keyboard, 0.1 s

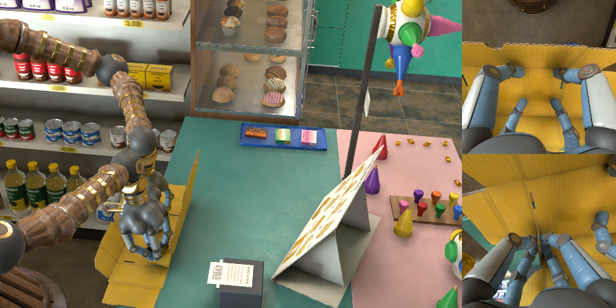R -175 1091 1112, 22 97 -10, 87 -15 46, 2, tips 0 -11 178, 11 1 178, 2 11 178, -9 0 177. L -218 1117 1286, 0 100 0, -63 0 78, 85, tips 0 52 179, 53 0 179, -1 -53 179, -52 0 178. Base. Camera 1140, 2 56 83, 100 -3 0

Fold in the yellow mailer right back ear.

R> a2 s7 x2 L> a2 s7
